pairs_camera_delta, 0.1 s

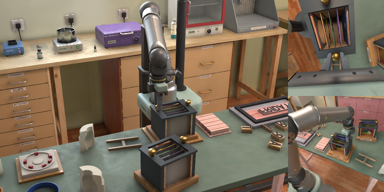R 62 44 1645, 1 90 43, 30 41 -86, 24. Base. Camera 934, -1 -90 -44

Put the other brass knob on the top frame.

position x=+0 y=+2 z=+1 rotation rx=+0.3 ry=+24.3 rz=+11.8 grip=-8 | base forward=+0 left=+0 turn_left=+0.0
